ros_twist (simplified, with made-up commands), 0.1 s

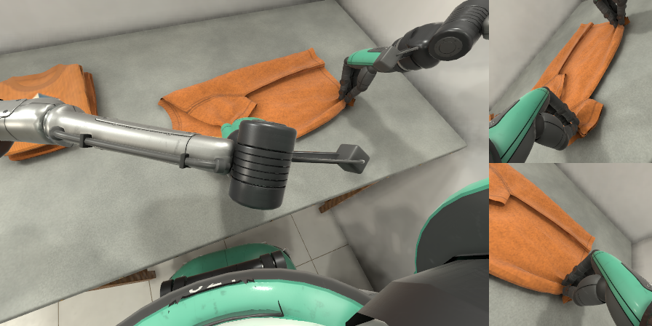R 459 -363 831, -10 -2 -99, 97 21 -10, 0, tips 14 40 125, 22 51 126, 3 48 126, -13 47 121, -28 49 109. L 332 -95 845, -3 1 -100, -98 21 3, 0, tips 14 -39 121, 21 -48 125, 4 -46 125, -13 -47 122, -28 -49 109. Base. Head -14 53. Camera 165 -19 1211, 41 -15 -90, -24 -97 5

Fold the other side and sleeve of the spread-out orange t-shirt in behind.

right_twist: {linear: {x: 0.000, y: 0.000, z: 0.000}, angular: {x: 0.00, y: 0.00, z: 0.00}}
right_gripper: {position: 0.000}
right_thumb: {thumb_x: 0.000, thumb_y: 0.000, thumb_z: 0.000}
right_index: {index_x: 0.000, index_y: 0.000, index_z: 0.000}
right_middle: {middle_x: 0.000, middle_y: 0.000, middle_z: 0.000}
right_ring: {ring_x: 0.000, ring_y: 0.000, ring_z: 0.000}
right_little: {little_x: 0.000, little_y: 0.000, little_z: 0.000}
left_twist: {linear: {x: 0.000, y: 0.000, z: 0.000}, angular: {x: 0.00, y: 0.00, z: 0.00}}
left_gripper: {position: 0.001}
left_thumb: {thumb_x: 0.000, thumb_y: 0.000, thumb_z: 0.000}
left_index: {index_x: 0.000, index_y: 0.000, index_z: 0.000}
left_middle: {middle_x: 0.000, middle_y: 0.000, middle_z: 0.000}
left_ring: {ring_x: 0.000, ring_y: 0.000, ring_z: 0.000}
left_little: {little_x: 0.000, little_y: 0.000, little_z: 0.000}
cmd_vel: {linear: {x: 0.000, y: 0.000}, angular: {z: 0.00}}
head: {pan: 0.00, tilt: 0.00}
